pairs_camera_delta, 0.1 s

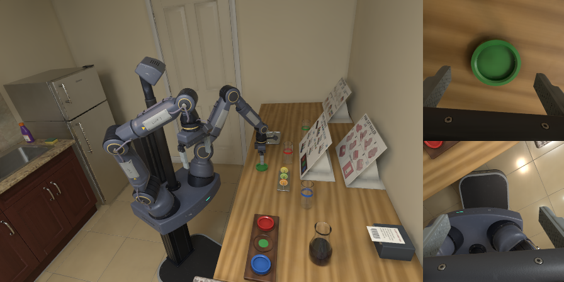R -52 60 920, 13 87 48, -64 44 -63, 110. L 331 111 1611, 13 86 49, -18 50 -85, 102. Base. Camera 991, -13 -87 -48

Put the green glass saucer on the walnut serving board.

R: position x=+0 y=+0 z=+0 rotation rx=+0.0 ry=+0.0 rz=-0.1 | L: position x=+0 y=+5 z=+3
